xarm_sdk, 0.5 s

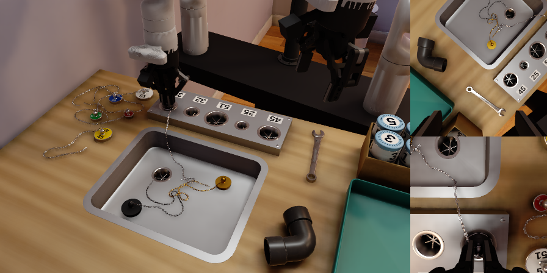R 464 -128 109, 1 0 -100, 17 -99 0, 11. L 486 236 300, 7 -10 -99, -62 -78 3, 85. Camera 1000 360 632, -60 -42 -68, -56 83 -2
right.set_servo_cartesian([464.1, -128.3, 108.6, -179.9, -0.7, 9.9])
right.set_gripper_position(105)
left.set_servo_cartesian([485.6, 236.2, 299.8, 178.0, -6.9, -38.3])
left.set_gripper_position(850)

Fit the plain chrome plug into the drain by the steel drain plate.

right.set_servo_cartesian([463.3, -129.2, 103.0, -179.9, -0.5, 9.9])
right.set_gripper_position(2)
left.set_servo_cartesian([486.1, 236.1, 299.5, 178.0, -6.8, -38.3])
